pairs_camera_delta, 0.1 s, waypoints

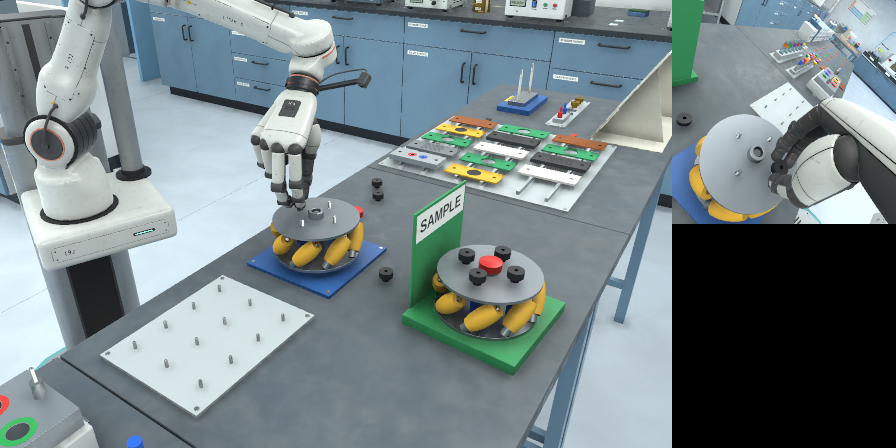R -72 -56 1124, 0 89 46, -36 43 -83, 17, tips 22 47 177, 34 86 178, 9 86 178, -14 60 79, -31 60 72. Camera 616, -2 -87 -48

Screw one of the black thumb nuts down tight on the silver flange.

position x=+0 y=+0 z=+0 rotation rx=-0.3 ry=-0.9 rz=-0.1 grip=-14 thumb thumb_x=+2 thumb_y=+16 thumb_z=-5 index index_x=-2 index_y=-9 index_z=-3 middle middle_x=+0 middle_y=-8 middle_z=-3 ring ring_x=+0 ring_y=+0 ring_z=+0 little little_x=+1 little_y=+0 little_z=+0
